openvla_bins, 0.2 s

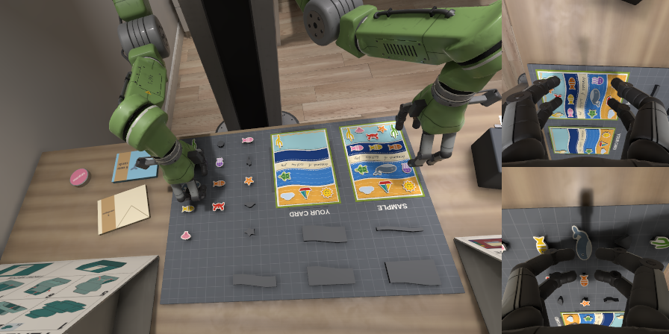R -130 39 674, 23 45 86, -3 -88 47, 26, tips 19 -21 131, 18 21 131, -18 21 131, -18 -21 130. L 353 -53 580, 15 46 88, 3 88 -47, 76, tips 18 46 147, 18 -46 147, -18 -46 147, -18 46 147. Base. Camera 1415, -15 -46 -88

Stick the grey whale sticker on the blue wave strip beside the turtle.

128 131 133 128 128 128 52 128 128 128 128 128 128 128 128 128 128 128 128 128 128 128 128 128 128 154 128 128 128 128 128 128 128 128 128 128 128 128 128 128 128
